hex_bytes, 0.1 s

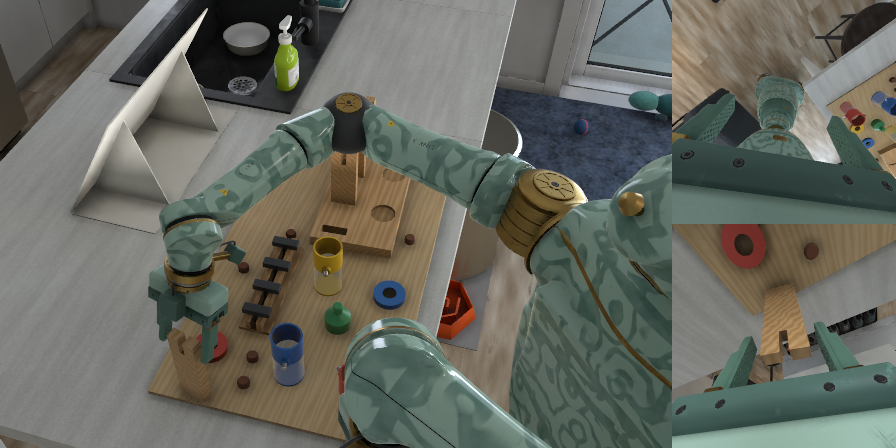R -224 931 659, -14 97 -22, 86 0 -52, 70. L 47 686 306, 0 100 0, -40 0 92, 110. Base. Camera 1983, 0 71 70, 100 0 0

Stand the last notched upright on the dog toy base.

800800800800800800AD5800800800800800800000800800800
